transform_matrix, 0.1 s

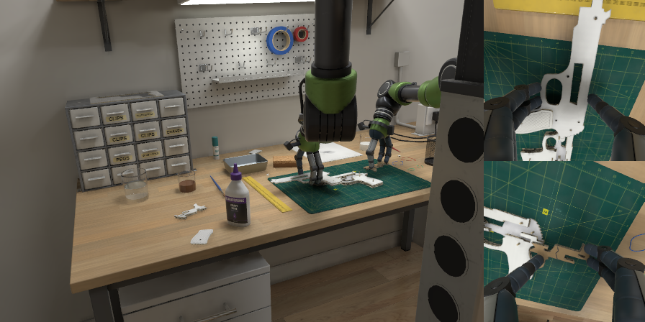R 546 -210 50, 1 0 -100, 47 -88 0, 62, tips 0 -40 145, 12 37 146, -12 41 147. L 520 66 47, -1 1 -100, 100 10 -1, 67, tips 0 43 145, 12 -42 147, -12 -41 147. Base. Camera -517 546 491, 92 -23 -32, -26 -96 -5
right matrix: 0.881 0.473 0.010 0.546 0.473 -0.881 0.004 -0.210 0.011 0.001 -1.000 0.050; gripper: 0.062; thumb: 0.000 -0.040 0.145; index: 0.012 0.037 0.146; middle: -0.012 0.041 0.147
left matrix: -0.097 0.995 -0.014 0.520 0.995 0.097 0.013 0.066 0.014 -0.013 -1.000 0.047; gripper: 0.067; thumb: 0.000 0.043 0.145; index: 0.012 -0.042 0.147; middle: -0.012 -0.041 0.147
base: 0.000 0.000 0.000

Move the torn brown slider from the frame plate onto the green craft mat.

right matrix: 0.880 0.475 0.008 0.546 0.475 -0.880 -0.001 -0.242 0.006 0.005 -1.000 0.031; gripper: 0.048; thumb: 0.000 -0.030 0.143; index: 0.012 0.032 0.146; middle: -0.012 0.031 0.146
left gripper: 0.053; thumb: 0.000 0.033 0.144; index: 0.012 -0.033 0.147; middle: -0.012 -0.031 0.146
